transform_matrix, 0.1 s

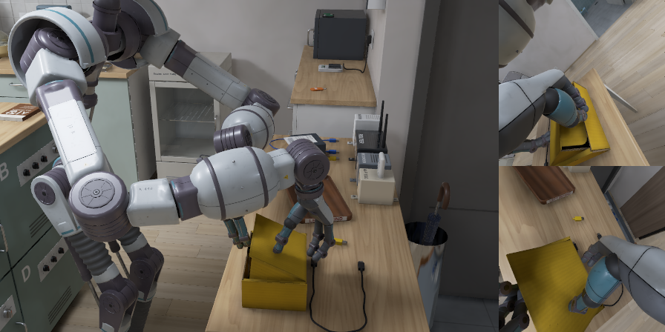R 706 -246 105, -33 -30 -90, 60 67 -44, 96, tips 20 -1 153, 30 116 154, 6 115 154. L 562 -240 100, 23 6 -97, -24 97 0, 0, tips 20 -50 153, 30 -64 155, 6 -62 154. Base. Camera 931 -1297 820, -29 86 -42, 95 31 0
right matrix: -0.728 0.603 -0.327 0.706 0.685 0.665 -0.297 -0.246 0.038 -0.440 -0.897 0.105; gripper: 0.096; thumb: 0.020 -0.001 0.153; index: 0.030 0.116 0.154; middle: 0.006 0.115 0.154
left matrix: -0.942 -0.243 0.230 0.562 -0.236 0.970 0.059 -0.240 -0.237 0.001 -0.971 0.100; gripper: 0.000; thumb: 0.020 -0.050 0.153; index: 0.030 -0.064 0.155; middle: 0.006 -0.062 0.154
base: 0.000 0.000 0.000

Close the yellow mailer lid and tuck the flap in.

right matrix: -0.724 0.614 -0.315 0.705 0.689 0.669 -0.280 -0.247 0.039 -0.420 -0.907 0.102; gripper: 0.094; thumb: 0.022 0.001 0.153; middle: 0.006 0.116 0.154
left matrix: -0.947 -0.242 0.212 0.562 -0.236 0.970 0.053 -0.241 -0.218 0.000 -0.976 0.100; thumb: 0.021 -0.050 0.152; index: 0.030 -0.063 0.155; middle: 0.006 -0.063 0.154
